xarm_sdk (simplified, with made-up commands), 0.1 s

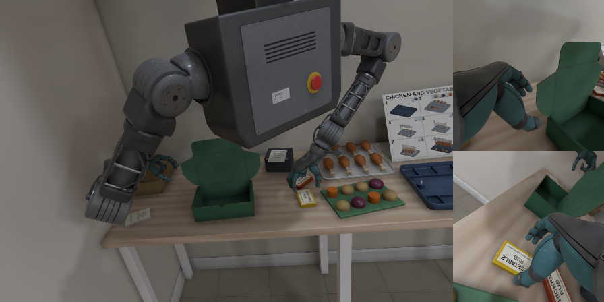R 100 -210 66, -2 -2 -100, 58 82 -3, 71, tips 15 4 124, 24 89 126, 6 90 125, -10 40 66. L 468 166 167, -35 -60 -72, -57 75 -34, 52, tips 15 -13 125, 24 -80 125, 6 -80 125, -10 -40 66. Base. Camera -523 441 680, 79 -44 -42, -55 -82 -18
right.set_servo_cartesian([100.4, -209.5, 65.7, -178.5, 0.0, 144.8])
right.set_gripper_position(630)
right.move_thumb(14.8, 3.6, 124.5)
right.move_index(23.7, 89.3, 125.7)
right.move_middle(6.5, 90.2, 125.4)
right.move_ring(-9.6, 40.3, 66.3)
left.set_servo_cartesian([468.4, 165.6, 166.6, -155.0, -37.0, -158.2])
left.set_gripper_position(462)
left.move_thumb(14.9, -13.3, 124.6)
left.move_index(23.7, -80.5, 125.4)
left.move_middle(6.0, -80.5, 125.3)
left.move_ring(-9.9, -40.3, 65.6)
base.move(0.0, 0.0, 0.0)

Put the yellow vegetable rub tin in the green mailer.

right.set_servo_cartesian([100.7, -209.2, 60.7, -178.4, -0.1, 144.7])
right.move_thumb(14.8, 3.7, 124.5)
right.move_index(23.6, 89.5, 125.7)
right.move_middle(6.4, 90.4, 125.6)
right.move_ring(-10.0, 40.2, 66.6)
left.set_servo_cartesian([468.3, 165.6, 166.6, -155.0, -37.0, -158.2])
left.set_gripper_position(460)
left.move_thumb(15.5, -12.9, 124.6)
left.move_index(23.8, -80.7, 125.8)
left.move_middle(5.9, -80.8, 125.3)
left.move_ring(-9.8, -40.7, 65.9)
